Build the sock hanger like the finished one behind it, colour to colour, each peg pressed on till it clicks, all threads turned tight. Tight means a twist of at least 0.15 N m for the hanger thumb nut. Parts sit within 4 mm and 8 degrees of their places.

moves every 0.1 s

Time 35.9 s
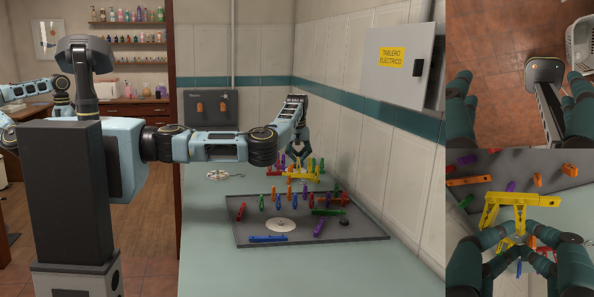C517 R568604568512596527402508517006t518490629i519512630m481505629r481496629e526572487 L337591595500600500600500491112t519566631i519434631m481434631r481566631e284550541

R435496554503475501500
R436496553504476501500
R436497553504476500500
R436497553504476500500
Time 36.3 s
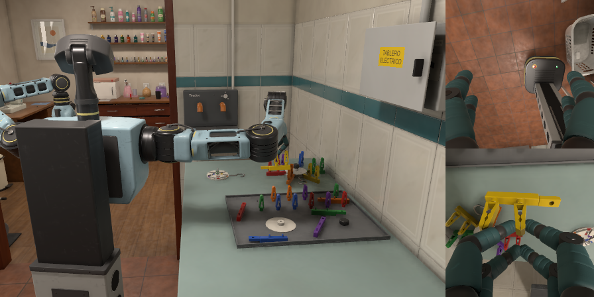C517 R548603586504595532401508490006t518490629i519512630m481505629r481496629e527571496 L337591595500600500600500491112t519566631i519434631m481434631r481566631e284550541

R436496553505476499500
R436496552506477499500e496495538 Le500499500
R437496551506477499500
R439496549507478498500
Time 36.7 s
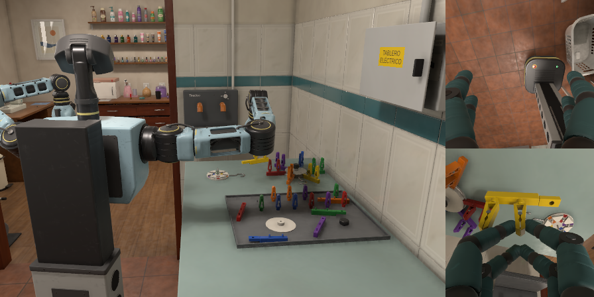C517 R528602605496593537407510465006t518490629i519512630m481505629r481496629e527570508 L337591595500600500600500491112t519566631i519434631m481434631r481566631e284550541

R445496544506480498500
R452497538506482498500
R464497529505486499500
R475498520504491499500
